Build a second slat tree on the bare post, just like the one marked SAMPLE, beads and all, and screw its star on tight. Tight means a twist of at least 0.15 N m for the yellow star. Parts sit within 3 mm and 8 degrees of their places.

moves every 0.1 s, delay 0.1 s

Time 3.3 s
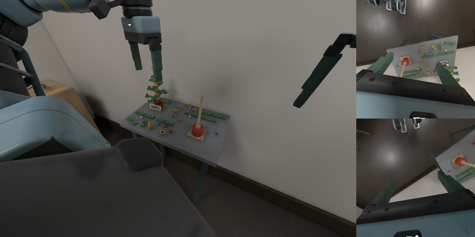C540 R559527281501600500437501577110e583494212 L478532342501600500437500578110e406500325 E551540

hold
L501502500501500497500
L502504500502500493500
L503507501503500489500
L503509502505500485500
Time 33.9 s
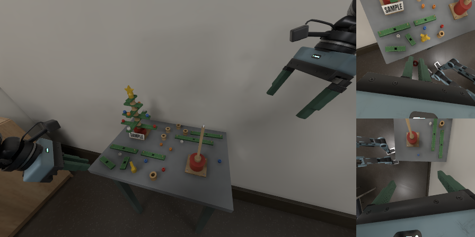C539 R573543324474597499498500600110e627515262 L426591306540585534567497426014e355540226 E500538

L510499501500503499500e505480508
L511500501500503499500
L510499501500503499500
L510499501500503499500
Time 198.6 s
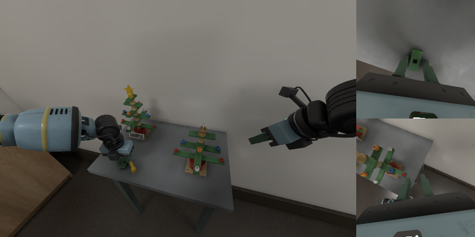C539 R563573318481587546592500540026e639529251 L440624327500600500600500499038e387537282 E500538

hold
hold
hold
hold
L501488500
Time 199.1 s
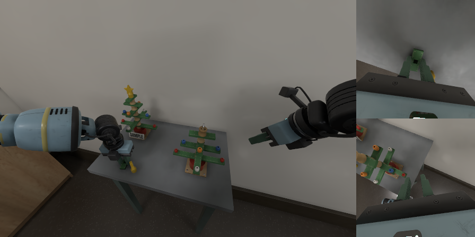C539 R563573318481587546592500540026e639529251 L440624327500600500600500499023e387537282 E500538

L503475499e499485497
L508463498e501478496
L515457495
L524458492499502500500
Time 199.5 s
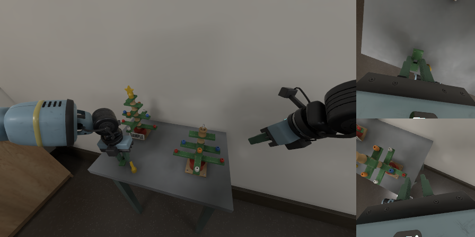C538 R563574318481587546592500540026e639529251 L442614327501600500600499499023e387531281 E500538

L533461492499504500500
L540470492499504500500
L545475492500504500500
L546477494500504500500e533484514
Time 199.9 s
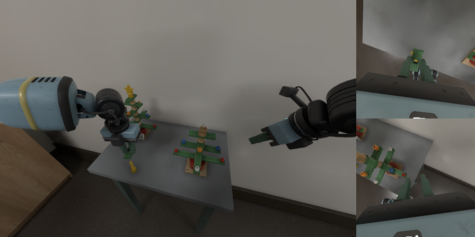C539 R563573318481587546592500540026e639529251 L455597323501600500600499494023e393523283 E500538

L546477498500504500500e536484513
L546476502500504499500e537487512
L545475503500504499500
L544473505500504500500
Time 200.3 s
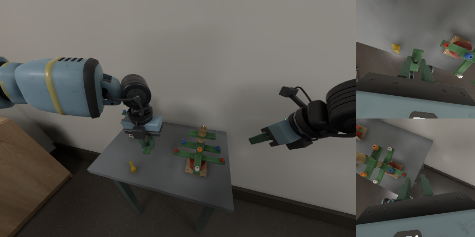C539 R563573318481587546592500540026e639529251 L476586322501600499599499488023e408516289 E500538

L543472506500505500500
L542470505500504500500
L541470504500504500500
L542470503500504499500
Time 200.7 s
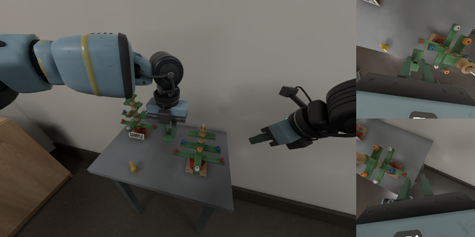C539 R563573318481587546592500540026e639529251 L495574324500600499598499482023e426512292 E500538

L541470501500503499500
L539473500
L535479499
L526491500
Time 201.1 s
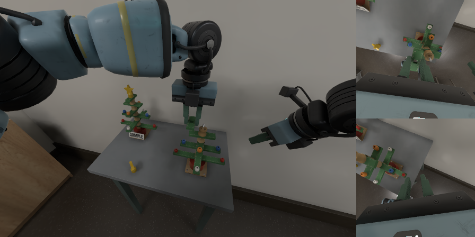C539 R563573318481587546592500540026e639529251 L513560325501600498597498477023e444509291 E500538

L517501500
L508504500
L502502500
hold
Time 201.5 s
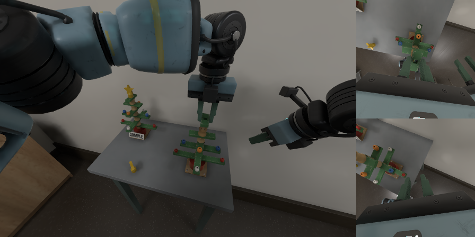C539 R563573318481587546592500540026e639529251 L522559325501600498597498477023e453510290 E500538

hold
hold
L499505500
L499510500501499500500
L499512500
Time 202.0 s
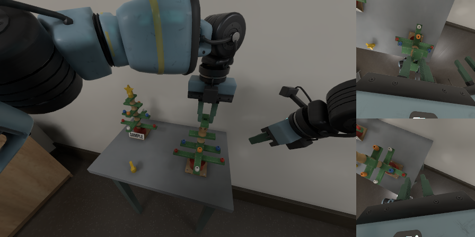C539 R563573318481587546592500540026e639529251 L522560325501600499597498477023e452510291 E500538

L499510500e500500501
L500508500
L500506500
L500506500
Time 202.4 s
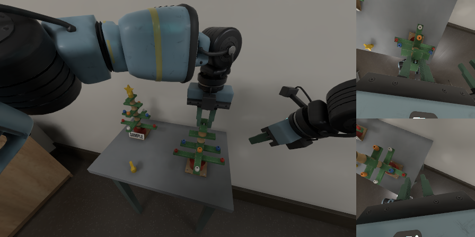C539 R563573318481587546592500540026e639529251 L521564325501600499598499478023e452511291 E500538

L500506500
L500505500
hold
hold
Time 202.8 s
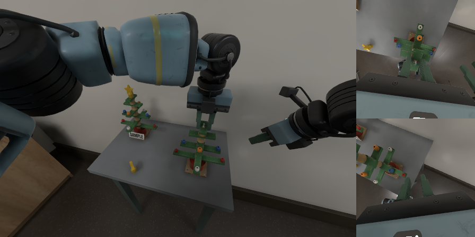C539 R563573318481587546592500540026e639529251 L521567325501600500598499478023e451512291 E500538

L500500500500500500511
hold
hold
hold
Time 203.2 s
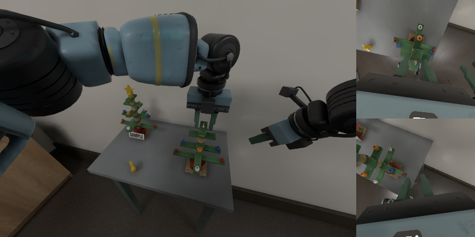C539 R563573318481587546592500540026e639529251 L521567325501600500598499478034e451512292 E500538

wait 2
L498489500500499500500
L494480499500498500500
L485483499500495500500
L475493498500492501500
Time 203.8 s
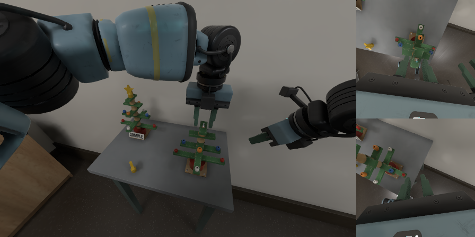C539 R563573318481587546592500540026e639529251 L520562325501600500598499480034e450510291 E500538

L464507498500489500500
L457520497500487500500
L455529497499485500500
L457532497499483500500
